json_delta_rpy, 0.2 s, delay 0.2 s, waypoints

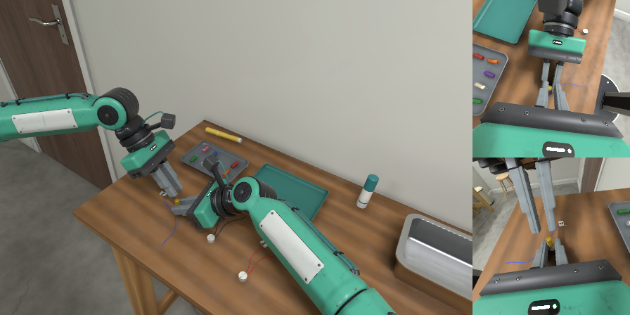R 545 97 17, -15 83 -54, 98 18 -1, 16. L 542 108 74, 10 -56 -82, -99 -17 -1, 13. Camera 193 -257 578, 66 40 -64, 55 -83 5

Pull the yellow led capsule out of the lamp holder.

{"right": {"position": {"x": -0.1, "y": 0.5, "z": 0.2}, "rotation": {"roll": 0.0, "pitch": -0.3, "yaw": -0.2}, "grip": 0.00}, "left": {"position": {"x": 0.0, "y": -0.2, "z": -3.8}, "rotation": {"roll": 0.1, "pitch": 0.2, "yaw": 0.1}, "grip": 0.24}}
